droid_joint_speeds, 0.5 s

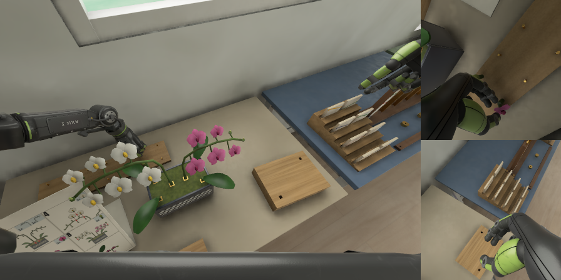R joints 119 75 -93 103 -84 100 -84, 431 -366 435, -2 55 -83, 44 -74 -50, 25, tips 15 27 124, 23 67 125, 6 67 125, -10 40 66, -21 39 60. L joints 82 50 -116 79 -74 52 38, 505 318 65, 57 -1 -82, 77 36 53, 16, tips 15 -32 124, 24 -62 126, 6 -62 125, -10 -40 66, -21 -39 60. Torso joints 445. Base. Head 0 54. Camera 96 0 684, 58 0 -81, 0 -100 0

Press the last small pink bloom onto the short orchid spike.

[0.00, 0.00, 0.00, 0.00, 0.00, 0.00, 0.00, 0.74, 0.000, 0.000, 0.000, 0.000, 0.000, 0.000, 0.000, 0.000, 0.000, 0.000, 0.000, 0.000, 0.000, 0.000, 0.000, -0.04, -0.04, 0.01, -0.07, 0.02, -0.01, -0.04, 0.89, 0.000, -0.010, 0.000, -0.001, 0.014, -0.001, 0.000, 0.009, 0.000, 0.000, 0.000, 0.000, 0.000, 0.000, 0.000, 0.000, 0.000, 0.000, 0.000, 0.00, 0.00]
